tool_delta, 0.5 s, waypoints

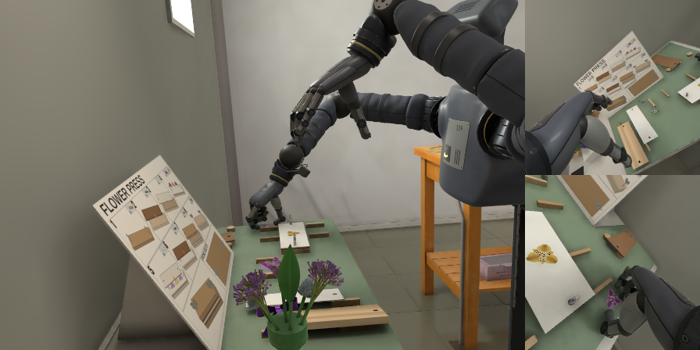R -21 418 1179, 0 100 0, -91 0 -42, 27, tips 16 18 107, 16 77 108, 6 44 74, -10 40 66, -22 39 59. L 114 102 749, 0 100 0, 100 0 -3, 96, tips 15 12 123, 21 -106 124, 4 -106 125, -13 -107 122, -28 -104 102. Base. Camera 423, -2 21 98, 100 8 0

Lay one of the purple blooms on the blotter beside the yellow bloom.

R499499502500500500493t500504499i500495499m500500495r500500495l501500497 L500500500500500500500 B500500500
